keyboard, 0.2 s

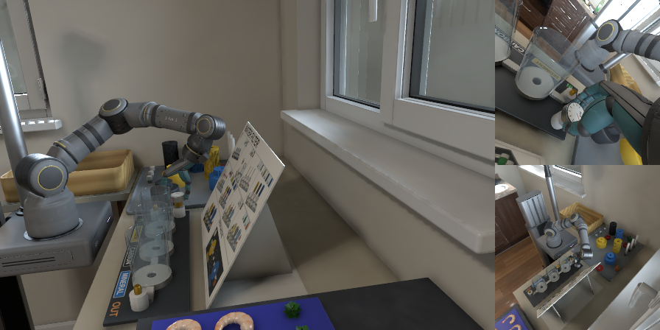R -217 376 961, -1 100 -2, -100 -1 5, 35, tips 12 15 104, 18 62 105, 3 63 105. Base. Camera 449, -2 29 96, 100 5 0

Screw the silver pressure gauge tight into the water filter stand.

> z2 thumb -1 -8 1 index 0 6 1 middle 0 3 0
